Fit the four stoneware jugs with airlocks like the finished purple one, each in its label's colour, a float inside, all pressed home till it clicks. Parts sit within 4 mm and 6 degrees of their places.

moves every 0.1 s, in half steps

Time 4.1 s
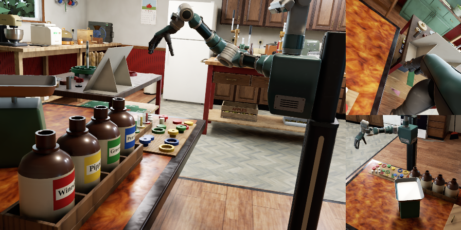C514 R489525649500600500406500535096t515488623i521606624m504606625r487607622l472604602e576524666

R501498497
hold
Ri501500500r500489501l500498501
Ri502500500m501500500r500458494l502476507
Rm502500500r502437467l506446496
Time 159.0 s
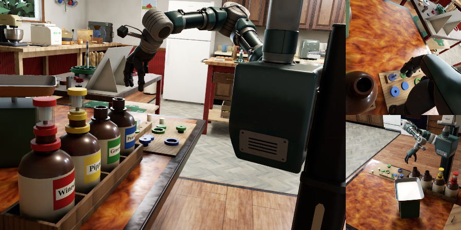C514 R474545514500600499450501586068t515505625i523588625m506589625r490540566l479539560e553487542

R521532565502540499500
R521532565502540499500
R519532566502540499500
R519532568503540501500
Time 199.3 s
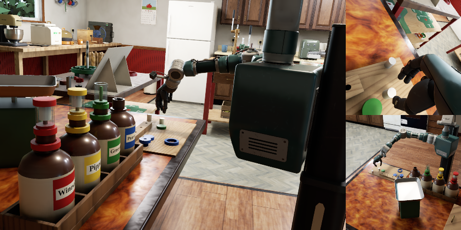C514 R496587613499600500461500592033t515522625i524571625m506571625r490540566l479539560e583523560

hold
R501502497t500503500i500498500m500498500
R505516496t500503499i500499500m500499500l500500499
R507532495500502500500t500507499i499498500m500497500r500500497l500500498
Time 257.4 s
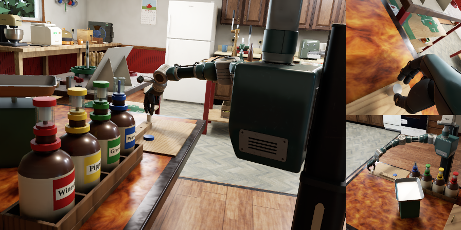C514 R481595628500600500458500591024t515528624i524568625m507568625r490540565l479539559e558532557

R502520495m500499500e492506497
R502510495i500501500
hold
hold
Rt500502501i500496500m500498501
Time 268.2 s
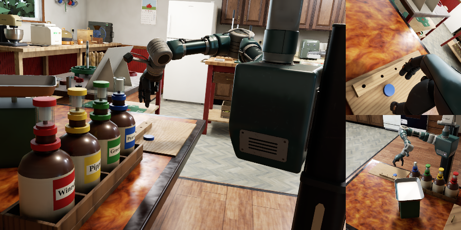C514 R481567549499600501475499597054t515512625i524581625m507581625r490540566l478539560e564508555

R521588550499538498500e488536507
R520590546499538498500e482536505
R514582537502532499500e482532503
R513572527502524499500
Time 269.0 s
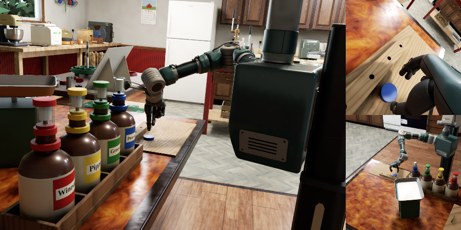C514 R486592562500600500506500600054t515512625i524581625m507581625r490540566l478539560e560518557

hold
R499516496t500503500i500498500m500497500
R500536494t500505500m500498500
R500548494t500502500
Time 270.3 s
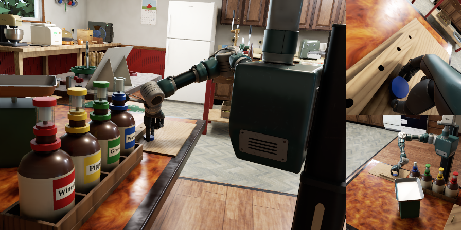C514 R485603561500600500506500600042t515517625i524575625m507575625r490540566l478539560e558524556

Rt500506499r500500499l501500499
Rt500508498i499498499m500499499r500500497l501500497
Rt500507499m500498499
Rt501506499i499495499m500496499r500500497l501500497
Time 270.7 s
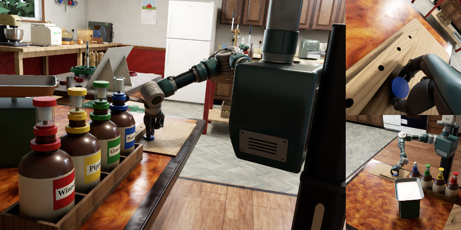C514 R485603561500600500506500600038t515521624i524574625m507574625r490540564l479539557e558524556

Rr500500497l501501497
hold
Rt500507499r500500497l500501498
R499484498
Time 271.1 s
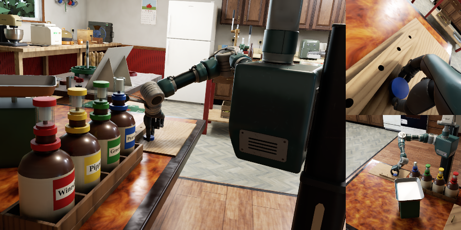C514 R485603561500600500506500600038t515520624i524573625m506573625r490540560l479540554e558524556

R498460494e504478499
R494430485500494500500i500496500r500501499l500501499e510462498
R490408469500484500500e514454497
R486396458502474499500
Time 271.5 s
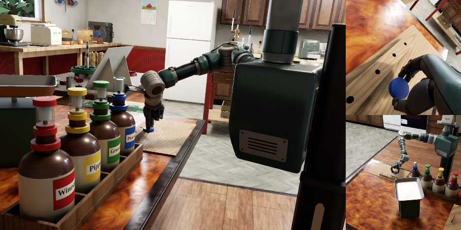C514 R484591558500600500501500600038t515520624i524573625m507573625r490541559l479541553e559517556

R483394449502468499500r500501499
R479396444500464500500
R477400440500462500500e507458491
R478402438500460500500e506454489
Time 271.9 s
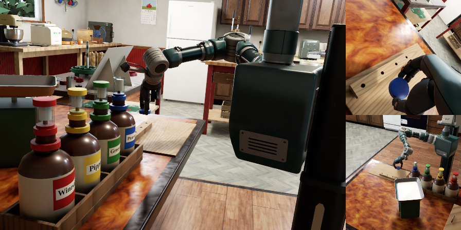C514 R480571547500600501477499597038t515520624i524573625m507573625r490542558l479541553e562509555

R478404436500460500500e501458487
R477404434499462498500e499460485
R474406433499462498500e494462483
R473408429500462500500e491462482
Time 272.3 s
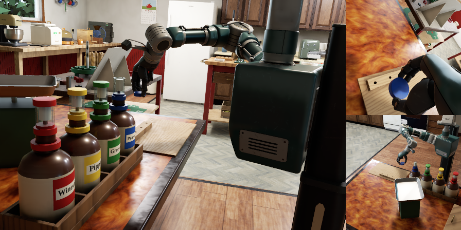C514 R476551535501600501452500588038t515520624i524573625m507573625r490542558l479541553e561500551

R474412426498462501500e488464481
R473414423498462501500e483466479
R472416421500462500500e477466474
R469424418500462500500e472468472
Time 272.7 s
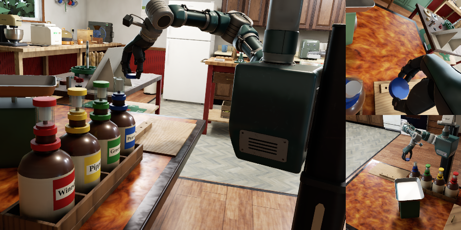C514 R470534519500600501430500572038t515520624i524573625m507573625r490542558l479541553e557492547

R468432411500462500500
R470452415500466500500
R474478426500476500500
R483498451498488501500
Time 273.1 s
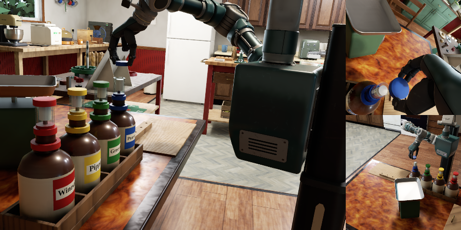C514 R464524503500600501416500554038t515520624i524573625m507573625r490542558l479541553e550487540

R493502475498496501500
hold
R501500497
hold
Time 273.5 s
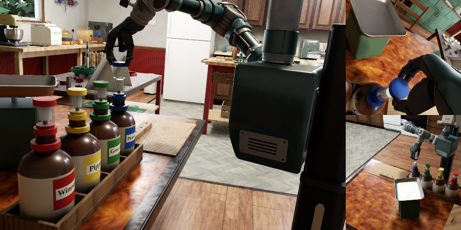C514 R463524500500600500415500552038t515520624i524573625m507573625r490542558l479541553e548487540

Rt502507499
hold
R501508497501500502500
R501526497500500504500
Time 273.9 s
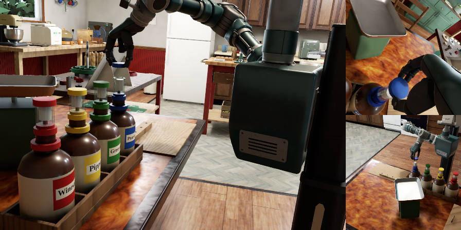C514 R463525500499600500415499552038t516520624i524573626m507572625r490542558l479541553e548488540

R504538499498500505500
R504538499e507514512
R501530497499500503500
R500522496501500502500
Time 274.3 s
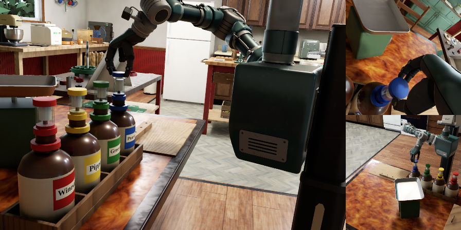C514 R463533500497600499415498552038t516520624i524573626m507572625r490542558l479541553e549490542

R500516496t499507499
R501512497
R501508497t500503500i500498500m500499500
Rt501500500i500501500m500500501
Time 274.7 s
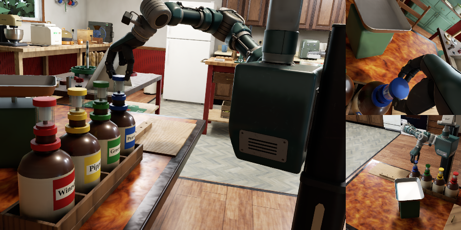C514 R463535500497600499415498552039t515519624i524574626m507573625r490542558l479541553e549491543

Rt501499500m500501500
Rt501498500i500502500m500501500
Rt501498500i500502500m500502499
Rt501498500i500502500
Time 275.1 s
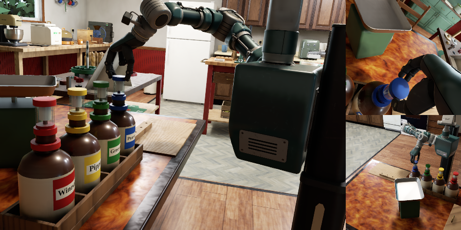C514 R463535500497600499415498552043t516517624i524576626m507575625r490542558l479541553e549491543

Rt500499500
Ri500501500m500502500r500499502l500499502
R501492497501500497500t499500500r500499504l501498503
R501478497502500495500l501498503
R513474489502500495500l501498503
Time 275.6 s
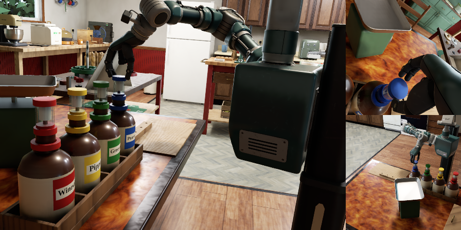C514 R463533500498600500415499552045t515517624i524577626m507577625r490541561l479539555e549491542

R531482480r500500502l500500502
R538494477l500500502
R530502482r500500502
R513508489r500500502l500500502
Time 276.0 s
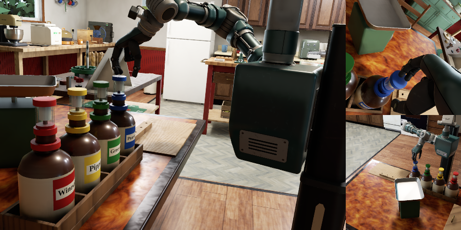C514 R469531497499600500415499552045t515517624i524577626m507577625r490541564l479538558e551489542

R504514494
R500520496r500500502
R503524497499500498500i499500500e499504503
R501532497
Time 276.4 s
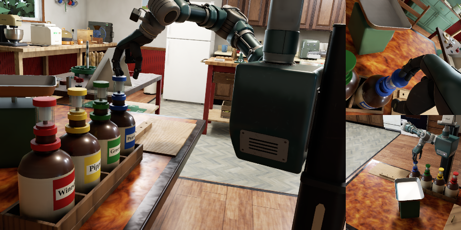C514 R470532497498600501415498552045t515517624i524577625m506577624r491541566l479539559e551489542

R501540497m500500501
R501542497
R503542497i500501501m500501502
hold
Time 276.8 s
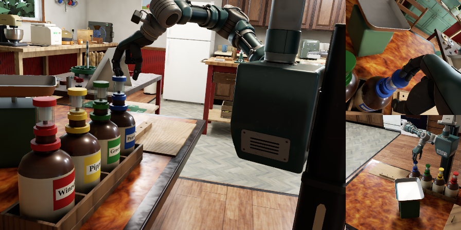C514 R470533497495600501415495552045t515517624i523577625m506576624r491541566l479539559e551489543

Rm500502502
hold
R501536497t500497500i500505501m501505502
R501516497t500491500i501511501m501513502
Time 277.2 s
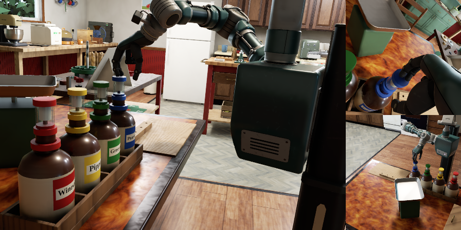C514 R470533497495600502415495552048t515515624i523578625m506578624r491541566l479539559e551489543

R504488499t500486500i501519501m501520502
R514456497t500486500i500523499m501524501
R529426493i500513499e527470492
R559426486i499500500m500501499e544468496
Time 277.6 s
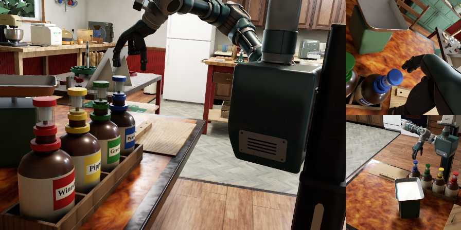C514 R474524496499600500415500552086t515500624i524600625m507602626r490541566l479539559e553486541

R576448481i500495501m499494500
R571472484m499494500
R551488489i500498500m500497500
R527496492
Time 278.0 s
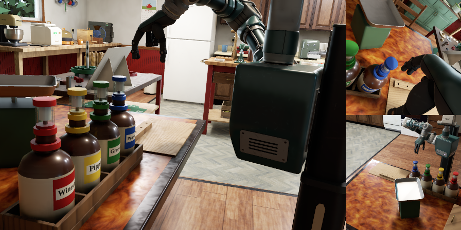C514 R487518494499600500415500552080t515499624i524595626m506595625r491541566l479539559e562483542

Rm500499500
hold
R500500496
hold
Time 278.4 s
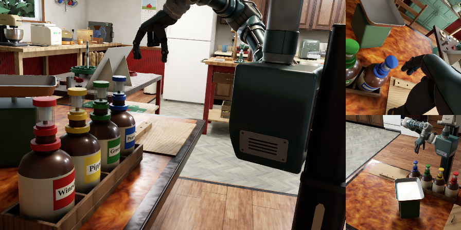C514 R487518493500600500415500552080t515499624i524594625m506594625r491541566l479539559e562483543

hold
hold
hold
hold
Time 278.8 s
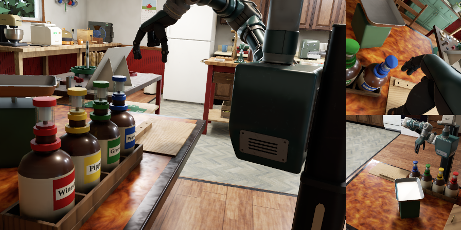C514 R487518493500600500415500552080t515499624i524594625m506594625r490541566l479539559e562483543

hold
hold
hold
hold
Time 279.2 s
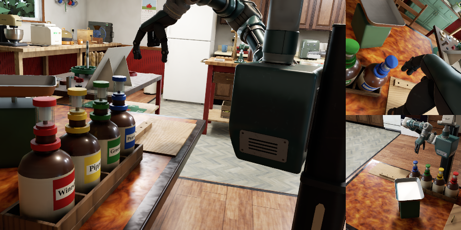C514 R487518493500600500415500552080t515499624i524594625m506594625r491541566l479539559e562483543

done
